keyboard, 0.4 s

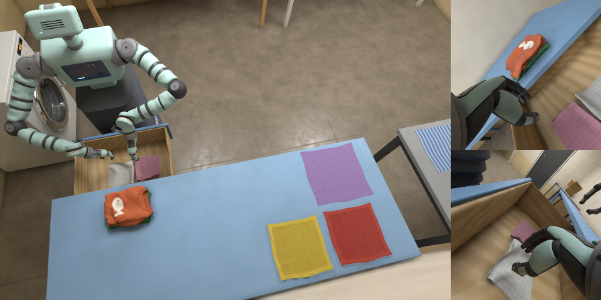R -665 1411 618, -1 100 5, 99 0 13, 32, tips 13 17 105, 18 62 105, 4 62 106. L -459 1280 575, 0 100 0, -21 0 98, 30, tips 12 -18 104, 18 -61 105, 3 -61 105. Base. Camera 2147, 0 90 43, 100 0 0

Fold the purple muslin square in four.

R> a6 r64 s25 k2 e10 x1 index 0 -1 0 middle 0 -1 0
